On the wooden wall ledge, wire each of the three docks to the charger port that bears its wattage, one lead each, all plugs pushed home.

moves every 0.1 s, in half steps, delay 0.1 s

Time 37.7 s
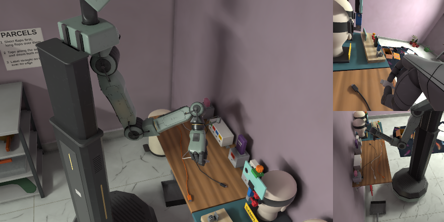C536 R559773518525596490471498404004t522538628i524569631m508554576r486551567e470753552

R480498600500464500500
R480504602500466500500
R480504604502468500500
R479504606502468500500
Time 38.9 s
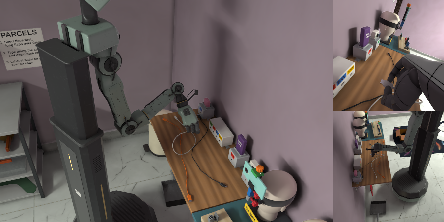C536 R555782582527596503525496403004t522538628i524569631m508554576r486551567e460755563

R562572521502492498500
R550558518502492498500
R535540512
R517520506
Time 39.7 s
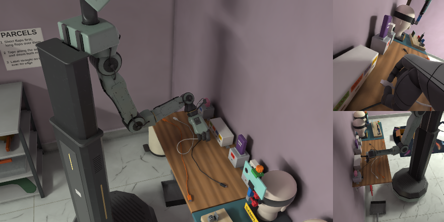C536 R570800588527596506531497405004t522538628i524569631m508554576r486551567e468752567

R522506505500498498500
R535508508
R537506508500498498500
R533504508t501505498i501495497
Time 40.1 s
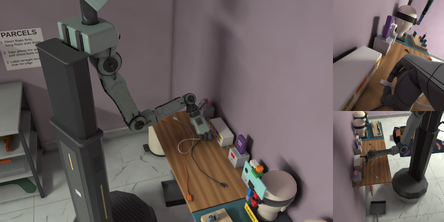C536 R574801589528596506532497405005t523538629i525569631m508554576r486551567e471751569

R525502507t501506498i501494497
R516500504502500498500t500504499i500496498
R508500503
hold
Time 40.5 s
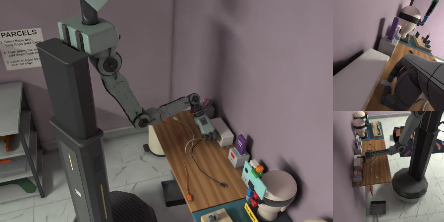C536 R580801591528596507532497405005t523538629i524569631m508554576r486551567e476749571

Rt501505498
hold
hold
R500500498
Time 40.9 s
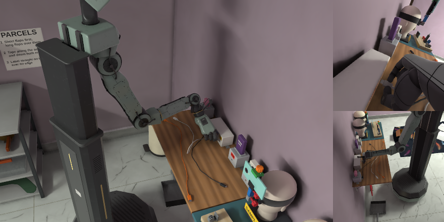C536 R581802591529596507532498405005t523538629i524569631m508554576r486551567e476749571

R504500496500498500500
R506500499
R506500503
hold
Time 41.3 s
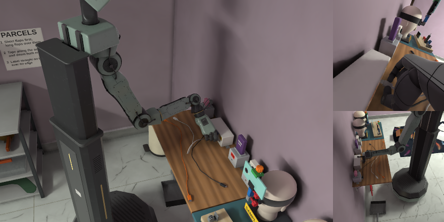C536 R581802590529596507533498406005t523538629i524569631m508554576r486551567e476749571

R504498504
R505498505t501506498i501494497
R508500503t501507497
Rt501508497i501493496
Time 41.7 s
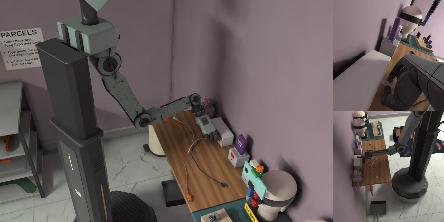C536 R582801591529596507533497406005t523538629i524569631m508554576r486551567e477749571

Rt502509497i502492496
Rt502509496i502491495
hold
hold
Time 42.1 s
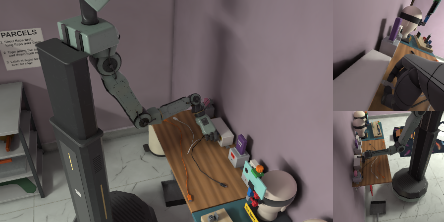C536 R582802591529596507533497406004t522538628i525569631m508554576r486551567e477749571

R498500500
R490500497
R490500499
Rt501506498i501493497
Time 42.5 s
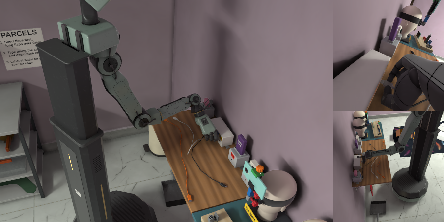C536 R581802591529595508533498406004t523538628i525569631m508554576r486551567e476749570

Rt501504499i500496498
hold
R500500500
hold
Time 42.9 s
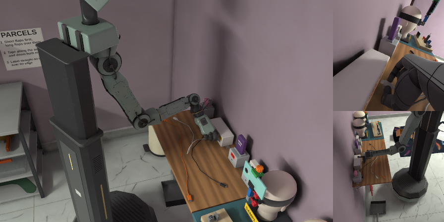C536 R580802591529596507533497406005t523538629i524569631m508554576r486551567e476750570

hold
R502500500500498500500
R506500501500496500500
R508500501
R508498503
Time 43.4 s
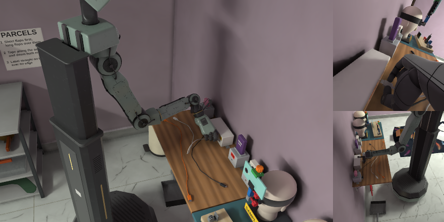C536 R581802591528596508534497406005t523538629i524569631m508554576r486551567e476750570

hold
R504498504i501495497
R506500503t501506498i501494497
R508502503i501493496
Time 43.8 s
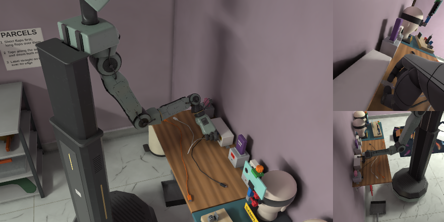C536 R582801591528596508535497406005t523538629i524569631m508554576r486551567e476749571

Rt501508497i501492496
hold
Rt502509496i502491495
hold
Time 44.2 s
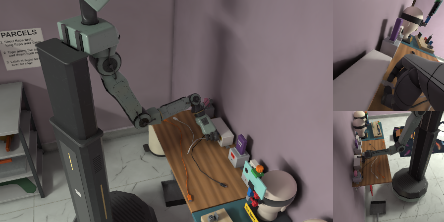C536 R582801591529596508534497406004t522538628i524569631m508554576r486551567e477749571

R506500503500502500500t502511495i502489494
R506500503500512500500t503517492i503483490m500500501
R504500502500520500500t503518492
R505500505500520500500t503519491i503482489
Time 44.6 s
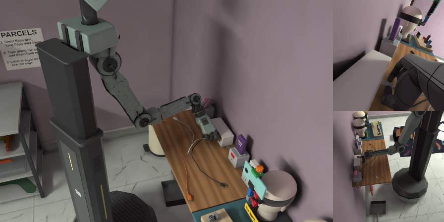C536 R582801591529596507531497405004t522538628i525569631m508554576r486551567e478748572

R509500505500514500500i501481489m500500499
R509500507
R509500509500502502500
R512502503
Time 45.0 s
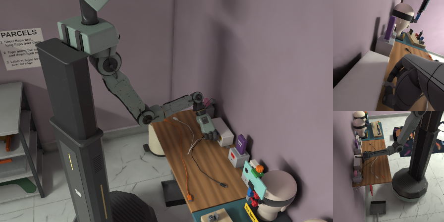C536 R582801591530595503520497402003t520540628i524570632m508554576r486551567e481747574

R516502500
R516500504
R515500512t507518492
R519500510
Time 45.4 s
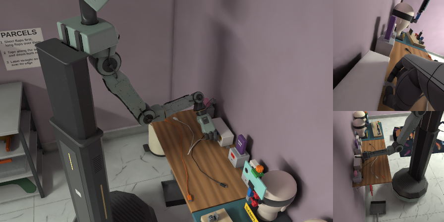C536 R582801591529596503520497402003t519540628i524570632m508554576r486551567e482746575

R522500505t505518492
R521502507
R519504508
hold
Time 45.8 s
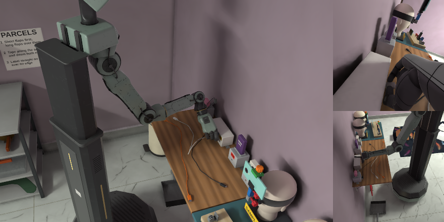C536 R584801591529596503520497402003t518540627i524570632m508554576r486551567e484745575

hold
hold
R511506505
R500506500500498500500t507516493i504481489
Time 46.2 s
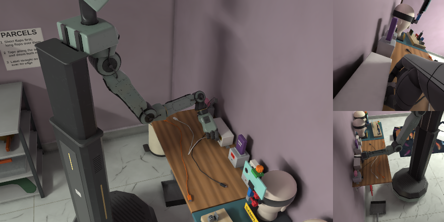C536 R584801592529596503520497402003t517540627i524570632m508554576r486551567e484745576

R477504491500496500500t506514494i503483490
R456506477500494502500t505513495i503484491
R447506457502494504500t504511495i499487492
R453512454502494504500t504512495
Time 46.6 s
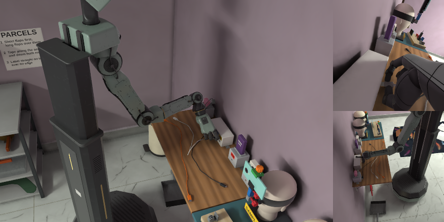C536 R580802590528596504522497403002t520540628i531568632m508554575r486551567e478748572

R474520467500494502500t504511495i502488493
R490524481500496502500t502510496i502490494
R499522492500498502500t502509497i502491495
R500514498t502507498i501493496
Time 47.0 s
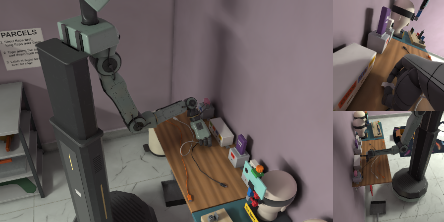C536 R573805582526596506527499404004t521538629i524569632m508554575r486551567e470752566

Rt502509497i501492496
R500506500i501491496
Rt502511496
Rt502512495i502490495
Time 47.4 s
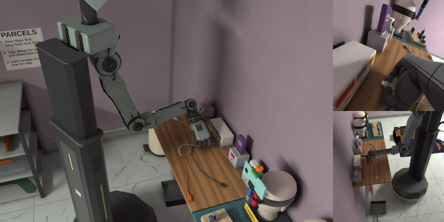C536 R573806582526596506527499404004t521538629i524568631m508554575r486551567e470752566

Rt502509497i502492497
Rt500502499i500498499
Rt500499500i499500500
Ri499501500
Rt500499500i500501500
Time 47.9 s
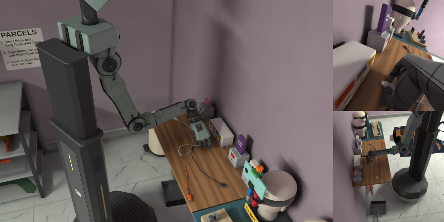C536 R573806582526596506527498404005t521537629i525568631m508554575r486551567e470752566

Rt500498500i500502500
Rt500496500i499504500
Rt501494501i499509500m500499505r500498504
Rt501494501i499508499m500498508r500497507
Rt502495501i499506499m500499510r500497508
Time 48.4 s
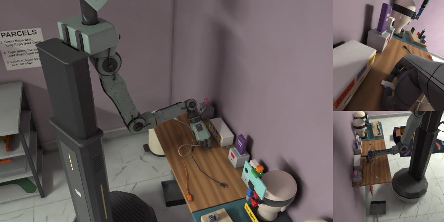C536 R573807581526596506527499404010t521534628i524574631m508553577r487551568e470752566

Rt501500501i500501500m500500510r500499509
Rt501500500r500500506
Rt501503500i501496499m500500502r500501502
Rt500506498i501492497m500500496r500500497
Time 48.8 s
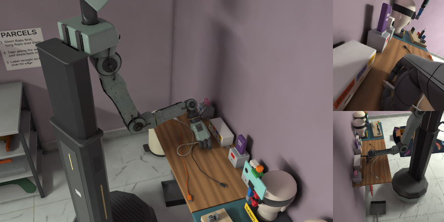C536 R573807581526596506527499404015t522532628i523579631m508552589r487548579e470752566

Rt501510497i502490496
Ri501493497m500500496r500500496
Rt500499502i499506503m500500503r500500503
Rt499495503m500500503
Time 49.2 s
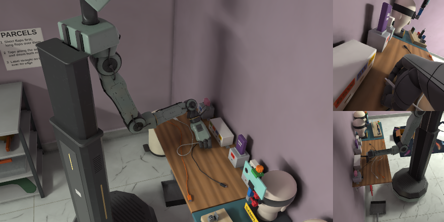C536 R573807582526597506527499404003t523539626i525570627m508552585r487548576e470752566

Ri499508503
Ri499502500m500501502
Rt499498501
hold
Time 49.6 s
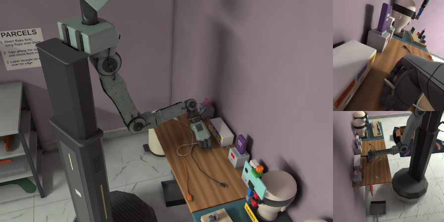C536 R573807582526596506527499404009t523536628i524577631m508552588r487548579e470752566

Rt499498501
R500496500
R500484500
R498474502500504500500
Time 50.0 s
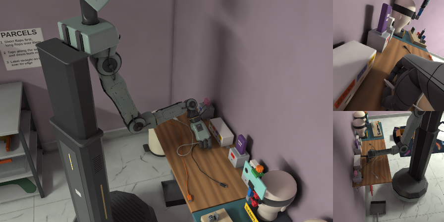C536 R573806582525597506527499404011t522535629i523577630m508553589r487548580e470752566

R495470505500514500500t500501500
R493474511498522500500
R492484517498526502500
R492494515500520502500
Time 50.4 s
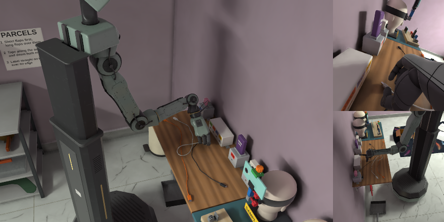C536 R571800583526596502515498401011t522535629i523577630m508553589r487548580e472751568

R497498508
R498500502500502500500
hold
hold
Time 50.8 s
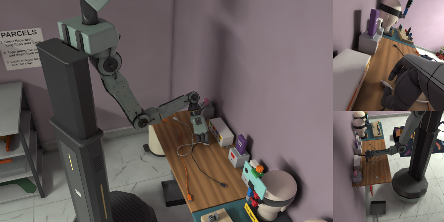C536 R570800585526597500508498400010t522536629i523577630m508553589r487548580e475750571

R501504488510506499500t500502500i500497500
R501506474523512497500t501504500i501495500
R500506468525514495500
R498506468525514493500t500503500
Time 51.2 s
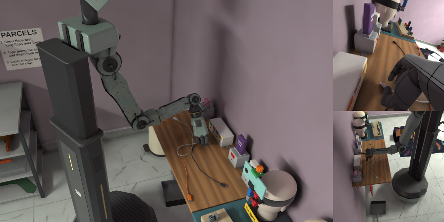C536 R571801581528596509502509400006t522538629i524574631m508553589r487548580e474750568

R498506470523516493500t500498499
R499508474521514494500t500501498i500497498m500500498r500500499
R500514482513508495500t500499500i500499500m500499500r500500501
R499520492504502498500t500499500i500499500r500500501
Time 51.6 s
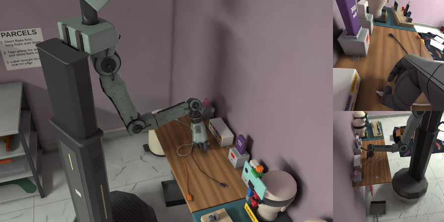C536 R571802576534592522493525404004t522539628i524571629m508553588r487548579e470752563

R501514506t500503499i500496499m500500499r500500498
R502506518t500501500i500500501m500500501r500500499
R501502524t500502501i500502501
R501500522t500500501r500500501
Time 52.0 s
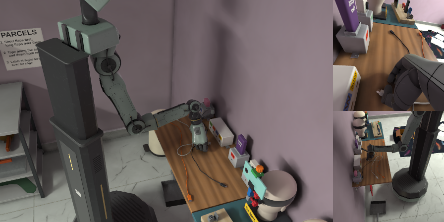C536 R571805578534591522492526404002t522540628i524570630m508552589r487548579e470752562

R502496520r500500501
R502496518
R502496518
R502498518
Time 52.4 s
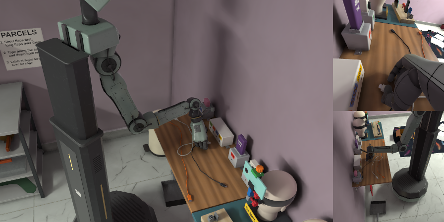C536 R571805582534591522492526404003t522541629i524572631m508552590r487548580e472752564

R500502516
R500504514
R500502514
R500500514
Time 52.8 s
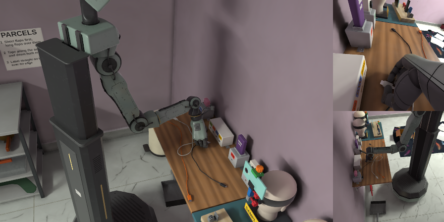C536 R571805586534591522492526404003t522541629i524572631m508552590r487548580e473751566

R503500512
R503500512
R501500510
R499500508
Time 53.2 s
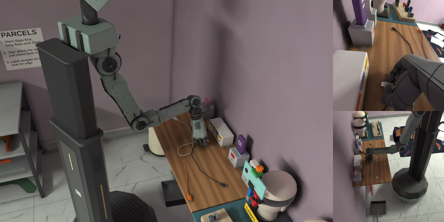C536 R572805589535591522492526404003t522541629i524572631m508552590r487548580e474751567

R500500504
hold
hold
R500502500488500501500
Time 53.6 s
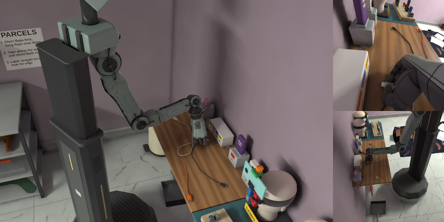C536 R572805590534591522492526404003t522541629i524572631m508552590r487548580e474750568

R500504502478500501500
R500506504473500503500
R502506502473500503500
R500506502478500501500
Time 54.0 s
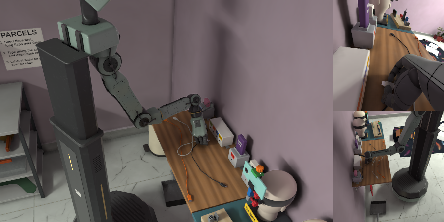C536 R572806589533594507492510401003t522540629i524572631m508552590r487548580e477749571

R500506500482500502500
R500506498490500501500
hold
Rt499500501i499500500
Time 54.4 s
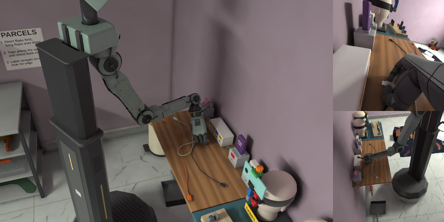C536 R572806589533594496493499400003t523541628i524573631m508552590r487548580e480747575

hold
Ri500498499
Rt500504499i501495498m500500497r500500498
Rt501508497i502492497m500499496r500500496
Rt501509496i502491496
Rm500500496r500500496
Rm500500496r500500497
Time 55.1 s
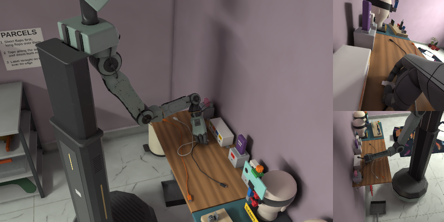C536 R572806589533594496492499400002t523541628i525572630m508552587r487548577e480747575

Rm500500496r500500497
Rm500500496r500501497
hold
R500504498500498502500m500500496r500501497
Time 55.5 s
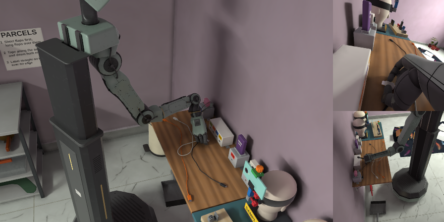C536 R572806589533594496493499400002t523541628i525572630m508551582r487548573e480747575

R501504488499490508500
R505504478500480514500m500501497r500501497
R505506472501474510500
R503506472500474504500
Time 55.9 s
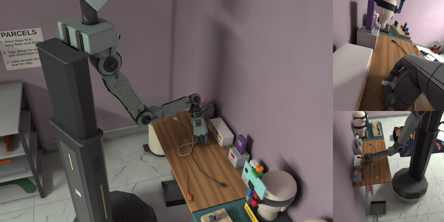C536 R572806588529596497498498400002t523541628i525572630m508552578r487550570e479748574

R500506482500484502500m500502499r500502499
hold
R500506498
hold
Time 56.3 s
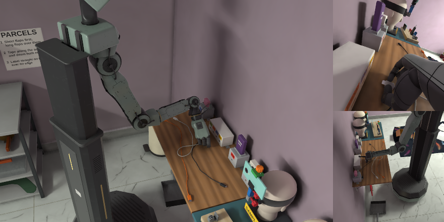C536 R573806583526597502513498401003t523541628i525572630m508554576r486552567e475750570

hold
Rt501508497i501493496
Rt500503499i500497499
Rt500499500i500500501
Ri500501500
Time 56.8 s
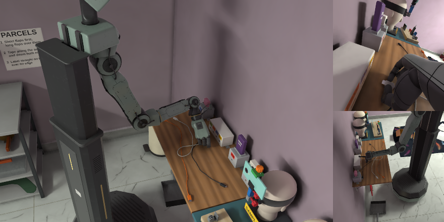C536 R573806583526597501513498401003t523541628i524572630m508554576r486552567e475750570

hold
Rt500498501i500502500
hold
R498504500
R496502500
R492500497t499499500
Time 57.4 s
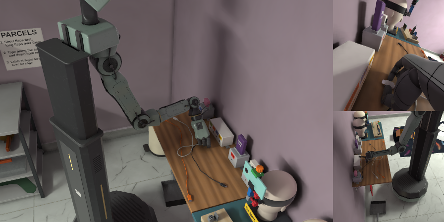C536 R572807583526597501513498401006t523539628i525574630m508554576r486552567e475750570

R490500497
hold
hold
Rt500501500m500499503r500499503
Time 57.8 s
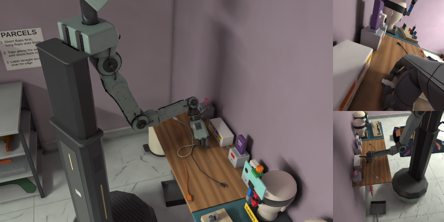C536 R571807583526597502513498401007t523538628i525574631m508554576r486552567e474750569

Rm500499506r500498505
Rt500499501i499501500
R498502500i499502500
Rt500498501
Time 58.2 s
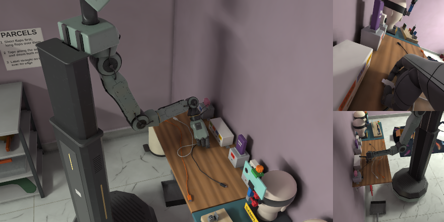C536 R571807583526597502513498401006t523539628i524574631m508553581r487550572e474750569

R494502499i500501500
R492502499t499498501
R494502501t499498501
hold
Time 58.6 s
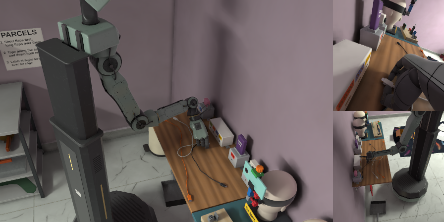C536 R570807583526597502513498401008t523538628i524576631m508553582r487550572e473751569

Rt499498501
Rt499497501
Rt499498501i500499500m500499508r500498508
Rt499503501i500496500
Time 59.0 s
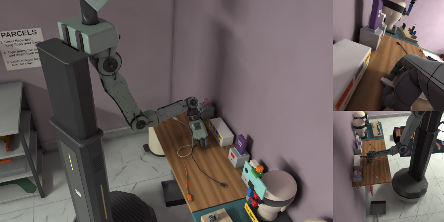C536 R570807583526597502513498401008t523537628i524576630m508553582r487550572e473751569

Ri500495500
Ri500495500
R500502498t499499500i500499499
Rt500502498i501496497m500500498r500500498
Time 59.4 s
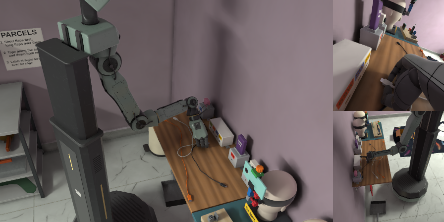C536 R570807583526597502513498401004t523539629i524572631m508552589r487548580e473751569

Rt500506497i501493496m500500496r500500496
Rt501508496i502492496
Rt500508497i501493497m500500496r500500496
Rt500505499i500496499m500500496r500500497
